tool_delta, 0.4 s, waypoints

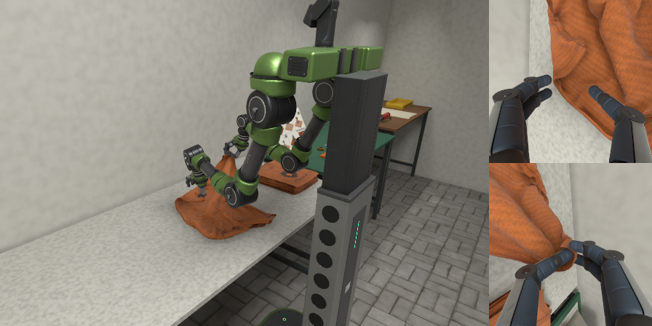R -68 660 1846, -58 67 46, -53 -74 42, 0, tips 0 -5 140, 12 6 144, -12 8 144. L -214 755 1566, -25 78 57, 64 58 -51, 56, tips 0 37 146, 12 -36 146, -12 -36 147. Base. Camera 1670, 1 36 93, 100 -3 0

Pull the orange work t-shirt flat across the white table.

R500500500t500521487i500482491m500481490 L546500536491497497501t500500500i500500500m500499500 B500500500
